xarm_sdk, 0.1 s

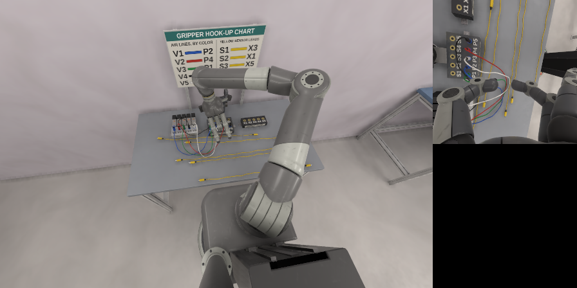R 537 51 1080, -15 -24 -96, -98 -6 17, 24, tips 0 -25 158, 30 122 159, 0 22 160, -30 124 157. Base. Camera 8 147 1762, 51 -8 -86, -15 -99 0
arm.set_servo_cartesian([537.1, 50.6, 1080.0, 169.8, -13.4, -84.4])
arm.set_gripper_position(135)
arm.move_thumb(0.0, -25.0, 157.6)
arm.move_index(30.3, 122.4, 159.1)
arm.move_middle(0.0, 22.5, 159.9)
arm.move_ring(-30.3, 124.4, 157.3)
base.move(0.0, 0.0, 0.0)

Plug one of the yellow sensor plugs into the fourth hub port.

arm.set_servo_cartesian([523.8, 29.9, 1085.8, 170.5, -10.5, -85.6])
arm.set_gripper_position(136)
arm.move_thumb(0.0, -25.3, 158.3)
arm.move_index(30.3, 125.4, 156.2)
arm.move_ring(-30.3, 124.6, 156.6)
base.move(-0.2, 0.0, 0.0)
